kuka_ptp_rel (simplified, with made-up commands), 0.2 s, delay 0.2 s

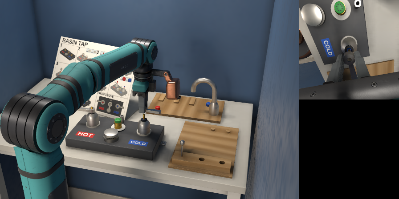R joints 7 -5 102 0 82 80, 603 -64 147, 1 1 -100, 100 4 1, 24. Camera -547 -460 837, 84 27 -47, 31 -95 0

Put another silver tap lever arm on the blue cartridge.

PTP_REL {A1 -0.02, A2 0.06, A3 1.05, A4 -0.08, A5 -1.12, A6 0.62}
GRIP(0.9)
